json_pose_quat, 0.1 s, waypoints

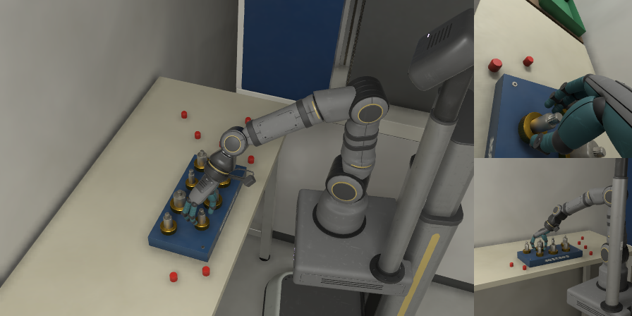R 423 147 78, 1 0 -100, 74 67 0, 38, tips 12 13 105, 20 63 106, 5 64 106. Base. Camera 254 1010 1118, 7 -72 -69, -99 -12 2
{"arm": {"position": [0.423, 0.147, 0.078], "rotation": [0.003, 0.408, 0.913, 0.001], "gripper": 0.038, "thumb": [0.012, 0.013, 0.105], "index": [0.020, 0.063, 0.106], "middle": [0.005, 0.064, 0.106]}, "base": [0.000, 0.000, 0.000]}

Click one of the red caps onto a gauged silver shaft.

{"arm": {"position": [0.427, 0.158, 0.127], "rotation": [0.002, 0.412, 0.911, 0.000], "gripper": 0.049, "thumb": [0.012, 0.007, 0.105], "index": [0.020, 0.070, 0.106], "middle": [0.005, 0.070, 0.106]}}
